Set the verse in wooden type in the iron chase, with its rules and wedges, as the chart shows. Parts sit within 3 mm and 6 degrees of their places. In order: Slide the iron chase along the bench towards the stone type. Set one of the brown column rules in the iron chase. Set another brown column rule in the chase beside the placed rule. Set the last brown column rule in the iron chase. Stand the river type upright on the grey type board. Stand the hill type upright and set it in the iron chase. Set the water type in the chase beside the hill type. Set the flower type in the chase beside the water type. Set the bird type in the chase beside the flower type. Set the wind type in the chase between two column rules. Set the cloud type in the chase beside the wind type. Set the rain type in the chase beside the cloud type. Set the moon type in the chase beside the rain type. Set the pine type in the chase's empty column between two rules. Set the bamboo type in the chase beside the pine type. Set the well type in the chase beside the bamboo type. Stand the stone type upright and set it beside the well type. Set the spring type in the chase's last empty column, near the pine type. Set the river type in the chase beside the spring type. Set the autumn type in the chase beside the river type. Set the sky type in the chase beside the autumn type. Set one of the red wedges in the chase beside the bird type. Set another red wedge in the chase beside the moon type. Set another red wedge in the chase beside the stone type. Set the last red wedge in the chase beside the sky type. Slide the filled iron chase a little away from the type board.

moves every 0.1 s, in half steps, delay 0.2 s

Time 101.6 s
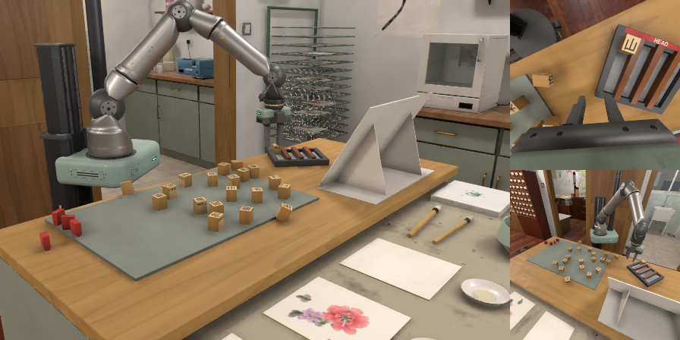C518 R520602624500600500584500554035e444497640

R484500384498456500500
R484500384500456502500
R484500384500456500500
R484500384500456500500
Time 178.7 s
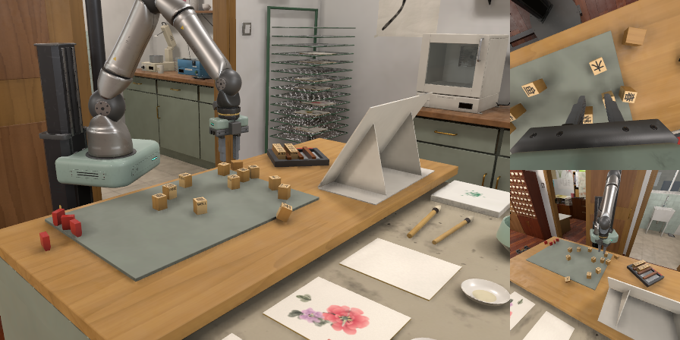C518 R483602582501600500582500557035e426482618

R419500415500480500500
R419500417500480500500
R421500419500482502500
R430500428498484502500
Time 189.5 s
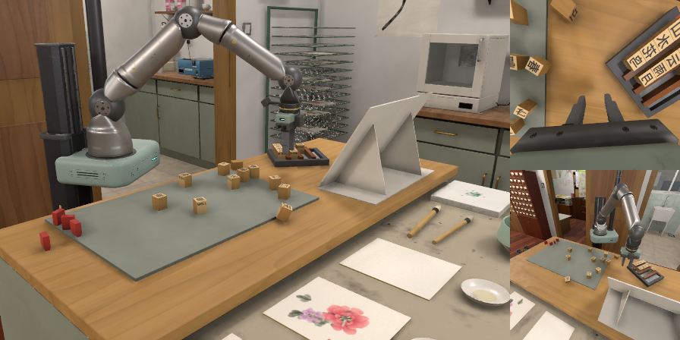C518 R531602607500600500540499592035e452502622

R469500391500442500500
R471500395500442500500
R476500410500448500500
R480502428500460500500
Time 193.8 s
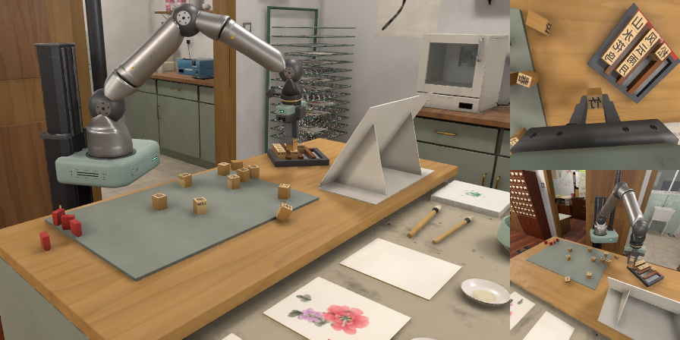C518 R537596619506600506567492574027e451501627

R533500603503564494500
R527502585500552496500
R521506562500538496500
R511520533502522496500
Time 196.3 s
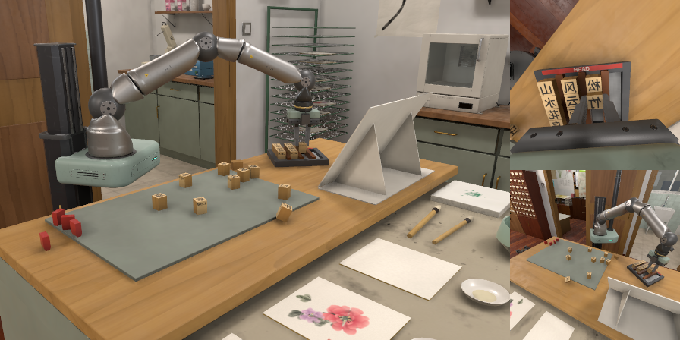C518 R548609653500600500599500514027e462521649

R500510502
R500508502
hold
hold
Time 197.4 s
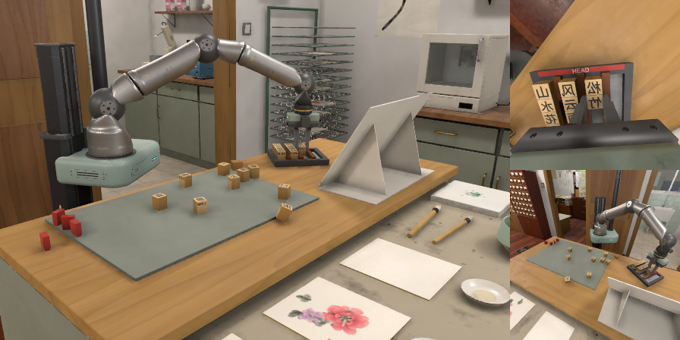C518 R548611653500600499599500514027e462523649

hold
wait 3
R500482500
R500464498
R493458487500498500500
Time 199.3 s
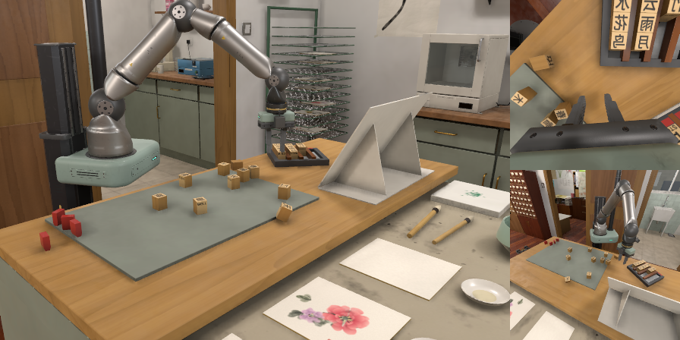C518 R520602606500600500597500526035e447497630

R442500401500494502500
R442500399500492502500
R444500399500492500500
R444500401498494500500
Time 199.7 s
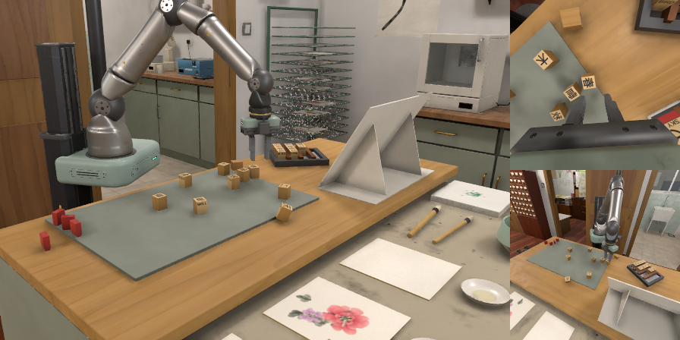C518 R507602584500600500595500531035e442492620

R442500401498494500500
R444500399500494500500
R442500399500494500500
R444500401500492502500
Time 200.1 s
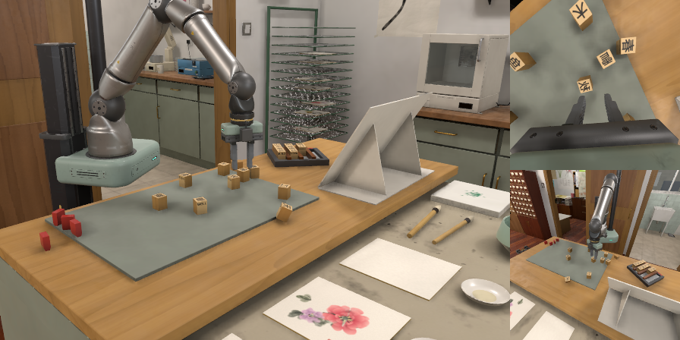C518 R494602562501600500593500536035e437490609

R444498401500492502500
R444500399500494500500
R444500401500494500500e494512453
R451502413500494500500
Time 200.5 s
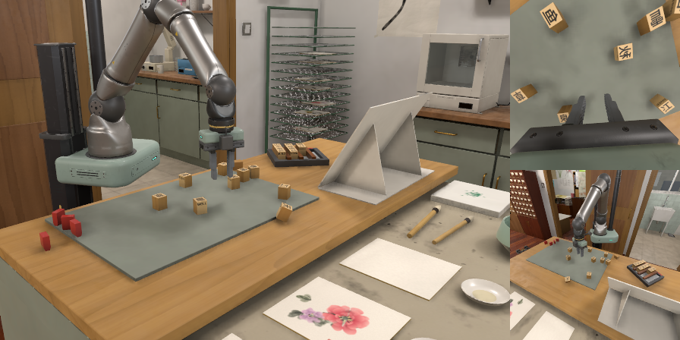C518 R481602539500600500591500541035e435491598

R462502430498494500500
R474506456
R488512479
R497510492
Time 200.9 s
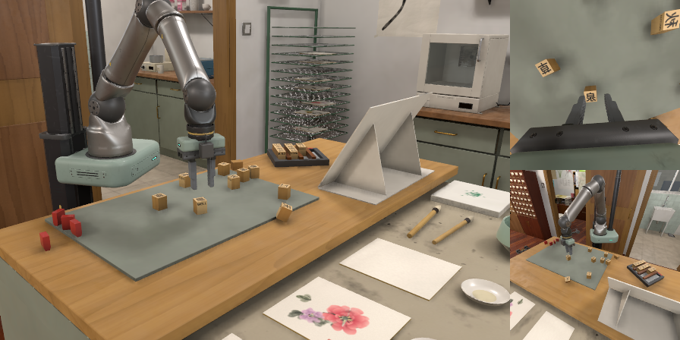C518 R470603522500600500589500545035e433493588

R498504496500500500500
hold
hold
hold
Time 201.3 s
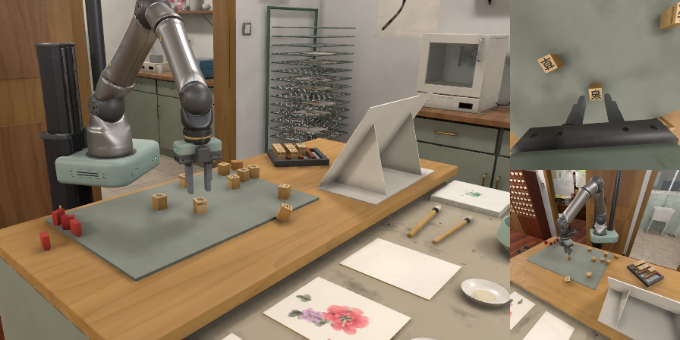C518 R469604520500600500589500546035e433495585

R500516500500500500507
R500532500
R502538500
R502532502
R500520500
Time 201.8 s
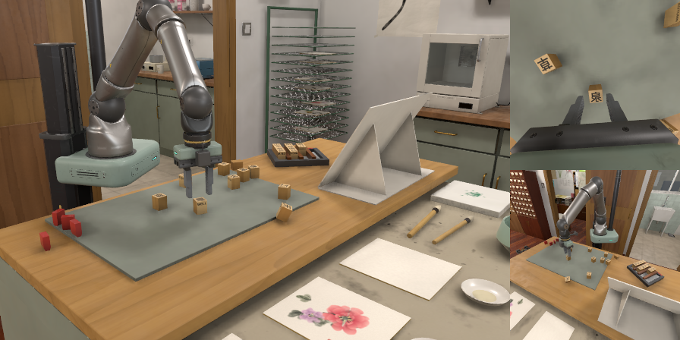C518 R469608520500600500589500546042e434496584

hold
R500500500
hold
R500500500500500500460
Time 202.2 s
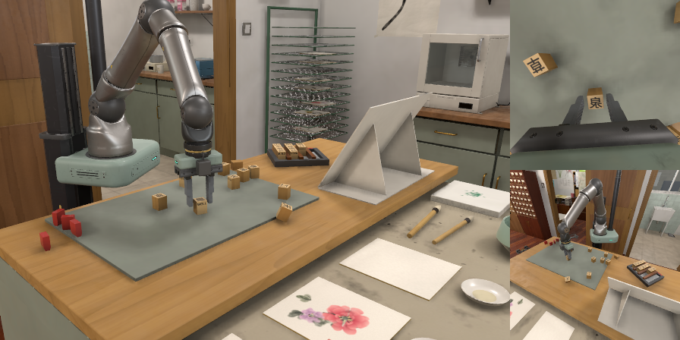C518 R470613520500600500589500546042e436498583

R500500500500500500460
R500500500500500500473
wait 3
R500480500
R500458500
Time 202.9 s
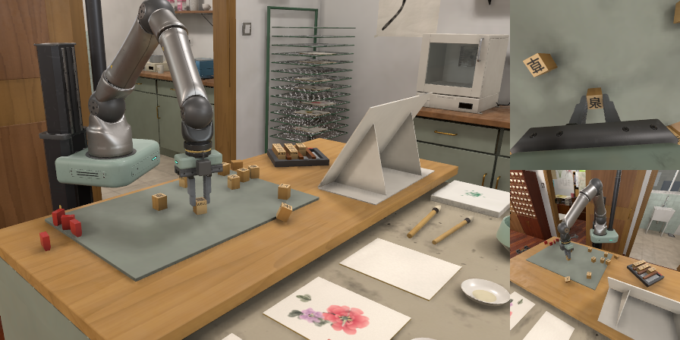C518 R470613520500600500589500546027e436498583

R500438502
R503430506
R514446525500502500500
R528470545500504500500
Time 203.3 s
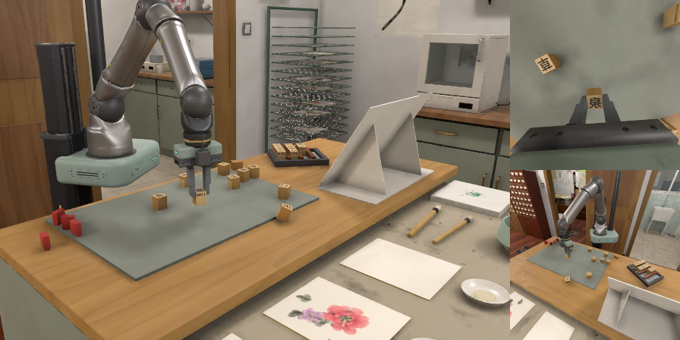C518 R470604520500600500589500546027e433494586

R544488570502506498500
R555498589502506496500
R560500599502508496500
R561500604502508498500
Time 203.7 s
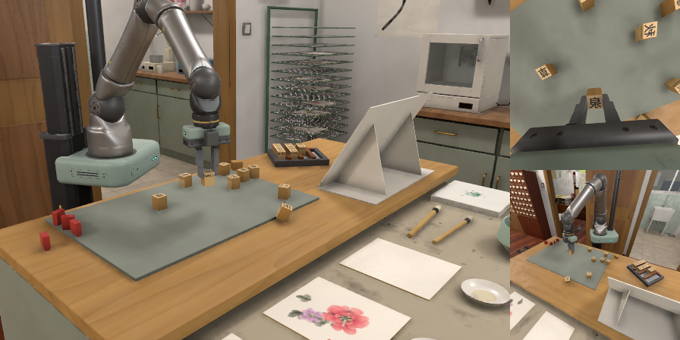C518 R476596530501600500590499543027e431490593

R561500602502508498500
R561500602502508496500
R561500602502506496500
R563500602502506496500
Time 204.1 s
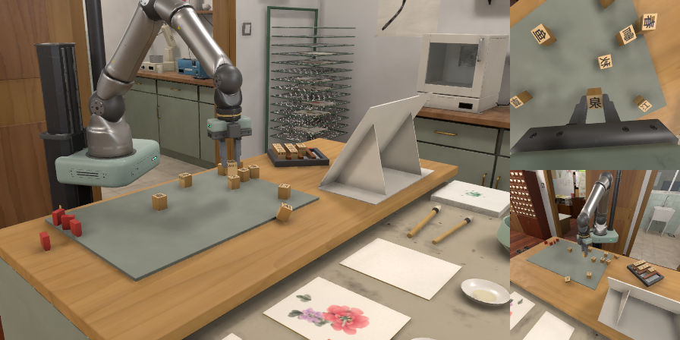C518 R490596552503600501593497537027e433488604

R563500602500508496500
R561500602500508496500
R561500602502508496500
R562500600502508496500
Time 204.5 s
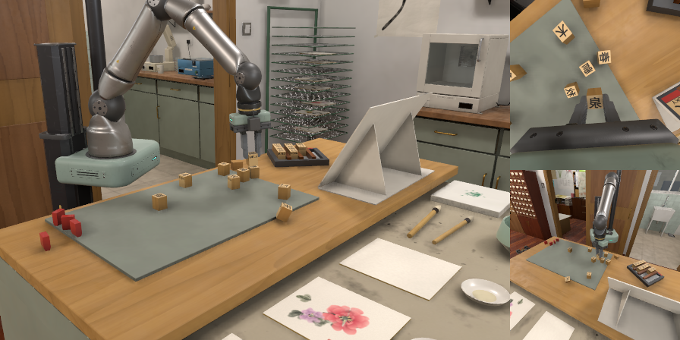C518 R504596575506600502595494532027e436488613

R561500602500506498500
R561500604500506498500
R561500602502508496500e526524552
R562500600502508496500e526528550
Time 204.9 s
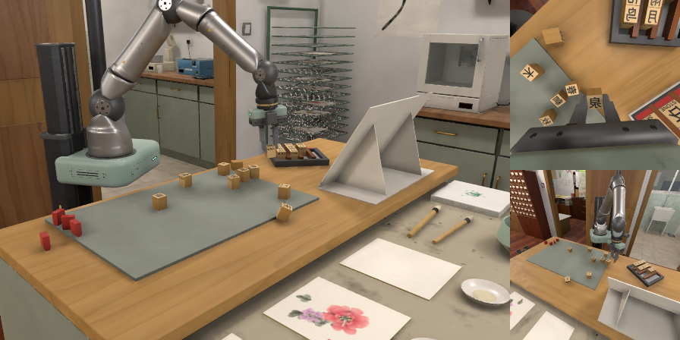C518 R518596597508600502596492526027e440491623

R561500602500508496500
R561500602500508496500
R562500600500506496500
R560500596500506496500
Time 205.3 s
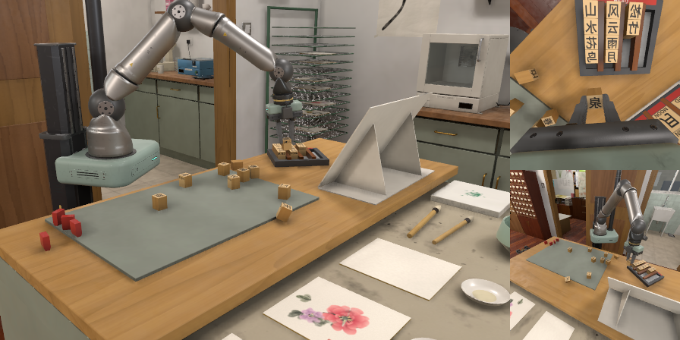C518 R533596620510599502597489520027e447498634

R549500581502506496500
R535504559502506496500
R521520534
R509536515
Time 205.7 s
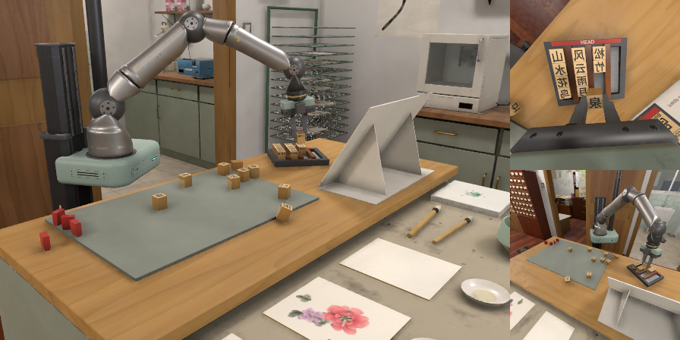C518 R546596641513599502598487515027e453506643

R502536502
R500528498
R500516498
R500508500
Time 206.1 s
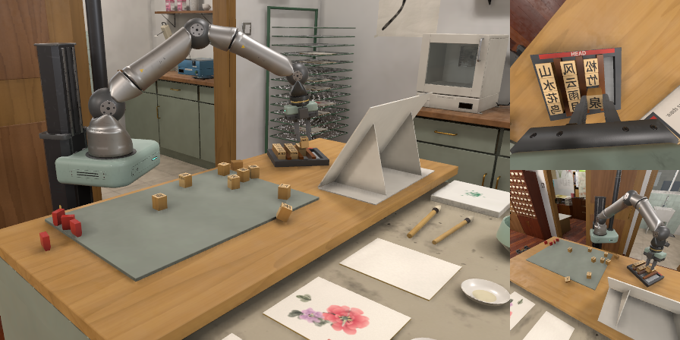C518 R549602645514599502598486514027e456511645

hold
hold
hold
R500502500
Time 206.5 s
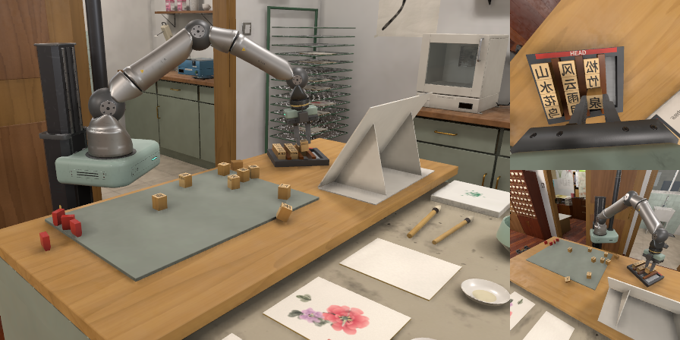C518 R549605645514599502598486514027e457512645

R500506500
R500510502
R498508502498500504500
R496506502497500506500
R498504502499500512500
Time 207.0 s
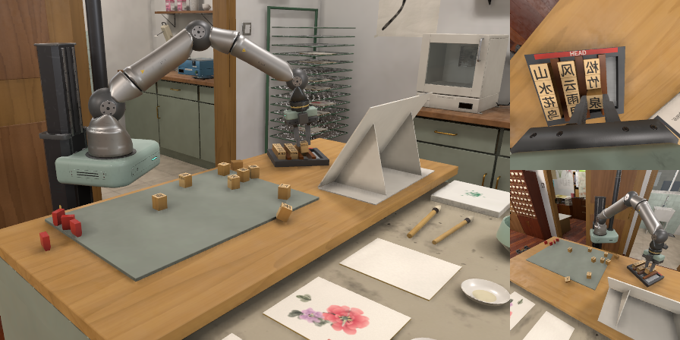C518 R548606646514599502598486514027e457512645

R502504502498500518500
R504508502496500518500
R502508502497500510500
R500510502500500504500
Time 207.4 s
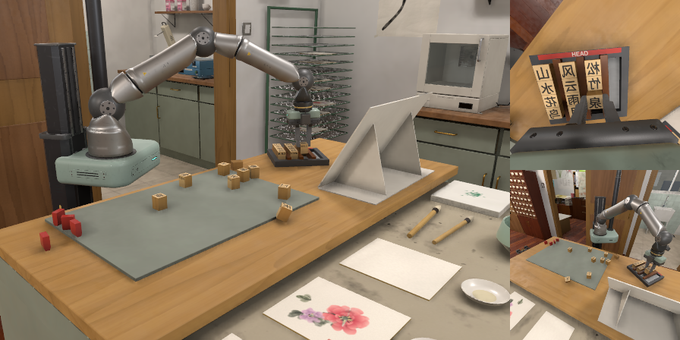C518 R549607646503600500599497514027e460517645

R500510502
R500512502
R500512502
R500512504
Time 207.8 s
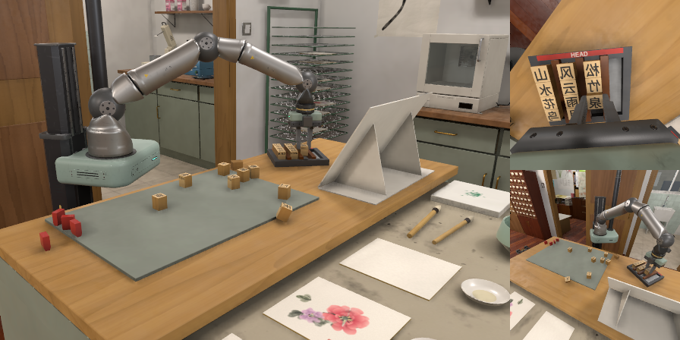C518 R549609646500600500599500514027e463521645

R500508504
hold
hold
hold
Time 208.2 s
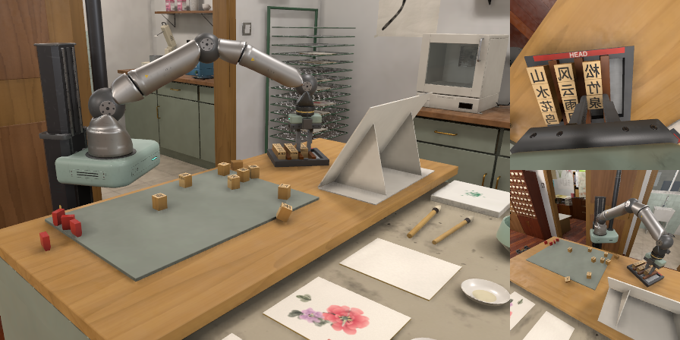C518 R549611646500600500599500514027e463522646

R500502502500500500510
R500502502500500500508
hold
hold
hold
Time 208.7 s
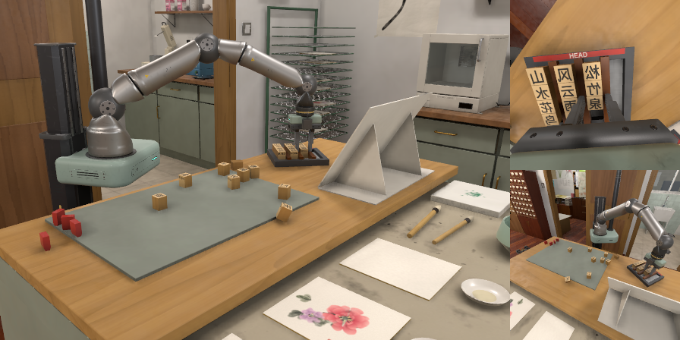C518 R549612647500600499599500514035e463522646

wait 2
R500482500
R500466500502498500500
R494458499504494500500
R486460495506486501500
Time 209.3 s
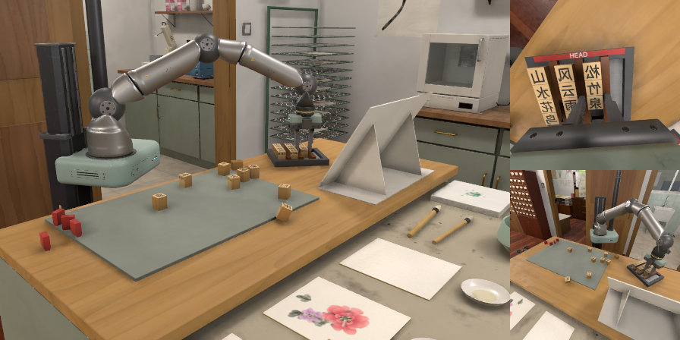C518 R549610647500600500599500514035e463522646

R475476490512470503500
R465492485518458506500
R455500484521450510500
R449498484521444514500
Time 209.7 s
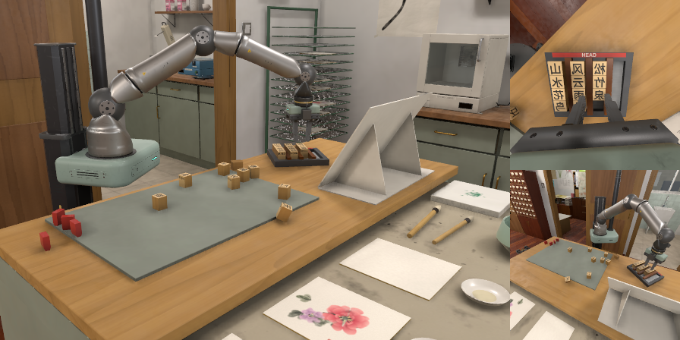C518 R546602646499600505596500527035e460515642

R448498479521442516500
R446498477521442518500
R444498475518442520500
R446498475514442521500
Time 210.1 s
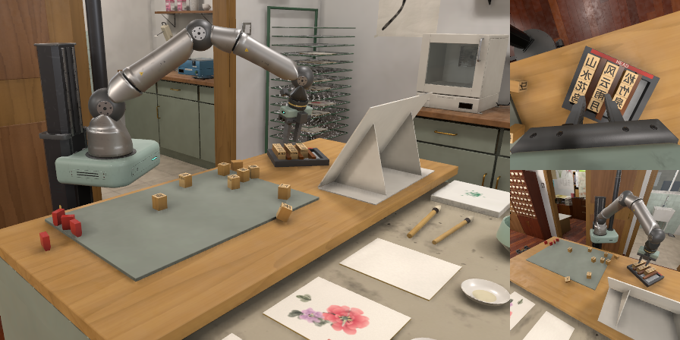C518 R535602642485597518577500563035e459511632

R446498475512442523500
R444498473510442525500
R444498469508442525500
R446496469504442526500
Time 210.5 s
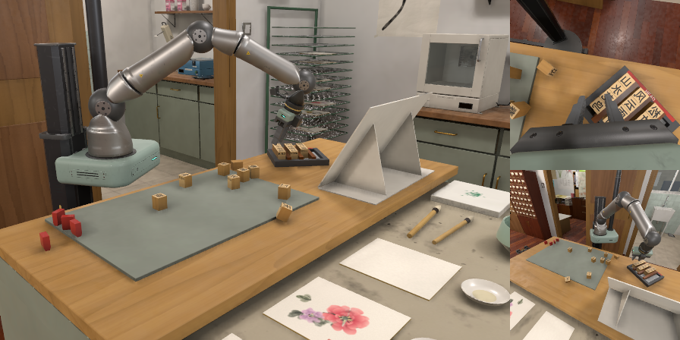C518 R522602637461591518542500591035e461513626

R446496469500442526500
R450498470498444526500
R456500472496450522500
R466504475496460518500
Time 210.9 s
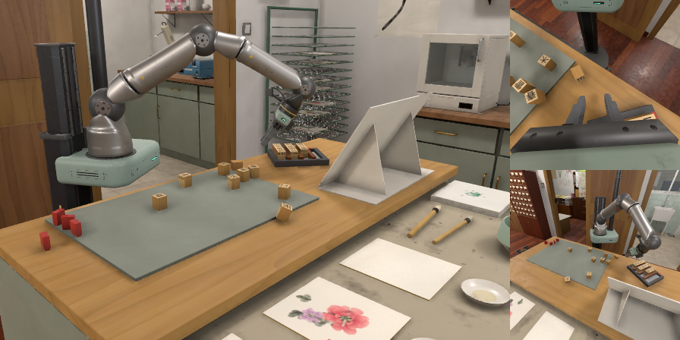C518 R510601630441580499498500600035e463515627

R479510484497476512500
R491518493497488506500
R496514498498494502500
hold
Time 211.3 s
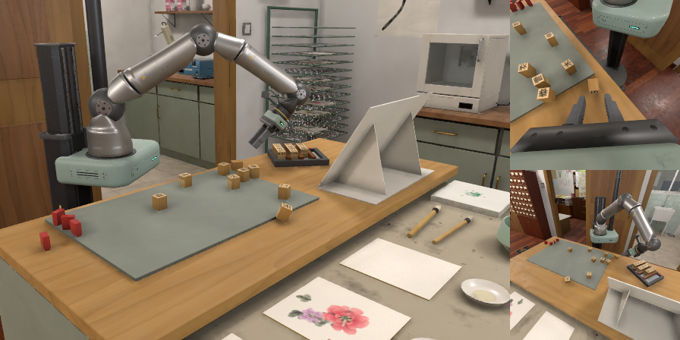C518 R502602625434572478468500595035e463515630

R500502498
hold
hold
hold
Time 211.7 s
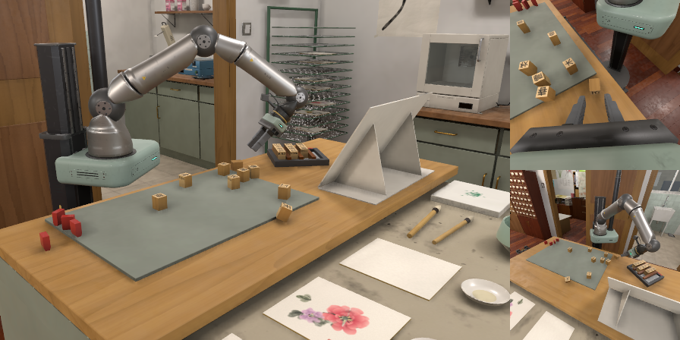C518 R502604624434571476466500594035e463516630

R490512497500498500507
R477528490500496500500
R459544482e494492503
R450554480
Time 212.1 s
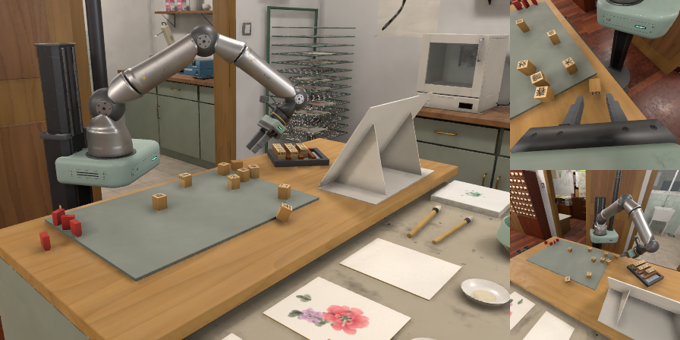C518 R500606624434571475465500594042e463516630

R455548484
R471532487
R487514493
R496504498
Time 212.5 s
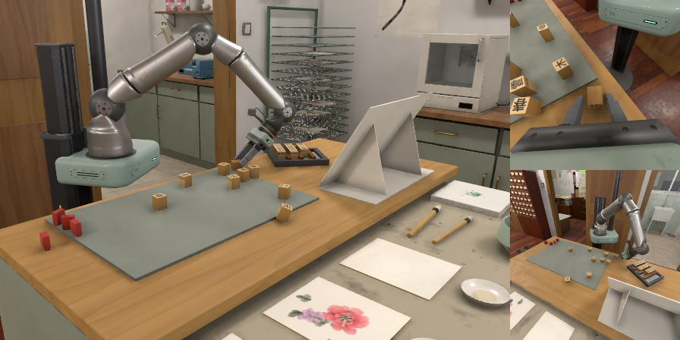C518 R490617620434571475464500593042e462514630

hold
hold
R500500500500500500460
R500500500500500500460
R500500500500500500473
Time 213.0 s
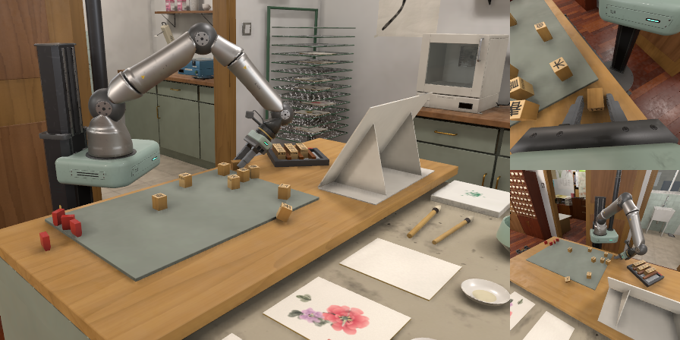C518 R489617619434571475464500593042e462514630

hold
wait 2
R500482500
R500460500
R500438500
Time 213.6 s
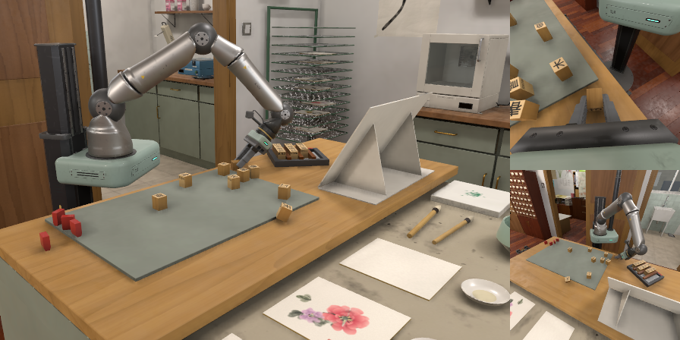C518 R489617619434571475464500593027e462514630

R500424500
R502434498503498494500
R506458495507494485500
R513482491512490473500
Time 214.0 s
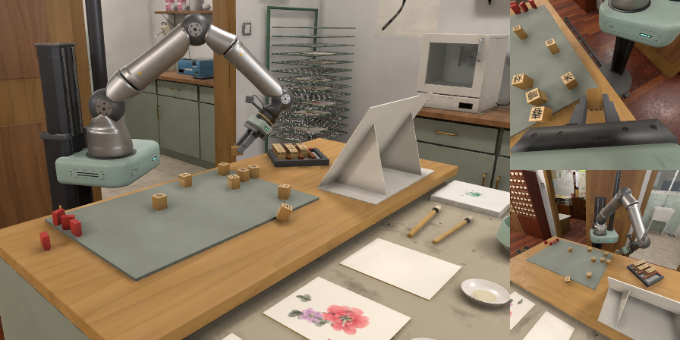C518 R490602619436573475463500593027e454505629

R519498490517486463500
R523506488522484458500
R523506486524484456500
R523504486526484454500
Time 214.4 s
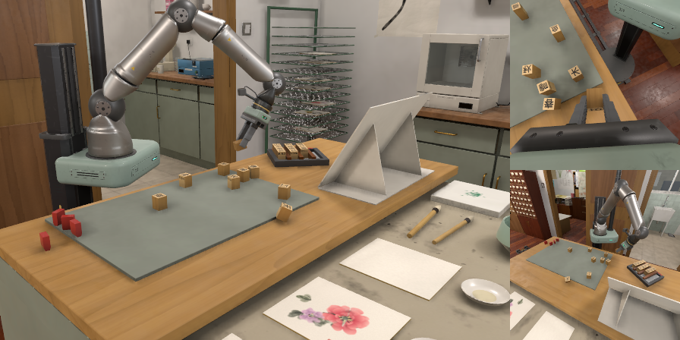C518 R493600617456587478456500590027e447497626

R525502490528482454500
R525502490530482456500
R523500490532484459500
R523498492532484459500
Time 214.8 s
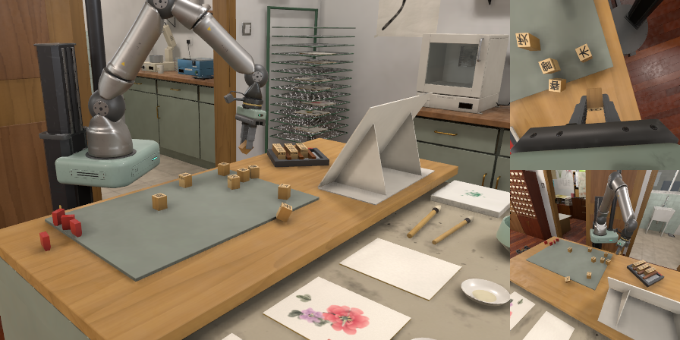C518 R498601615490599494444500583027e434487619

R523498492533482461500
R521498492533484463500
R521496492533484465500
R519494494535484467500e484518402
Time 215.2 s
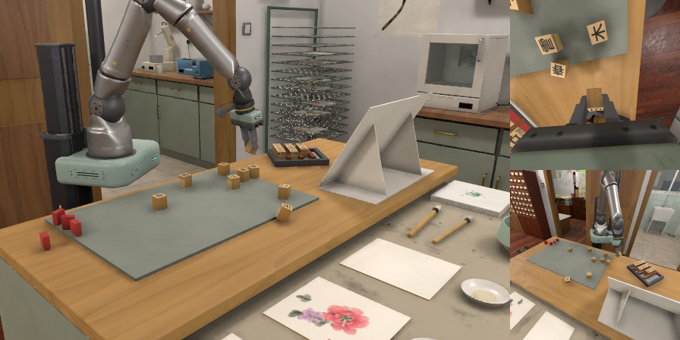C518 R503600612520596519434500575027e425483608

R517496493537484467500e486530388
R515498493533486471500e486540386
R512502495528488476500e491548397
R508520499519492486500e501548420
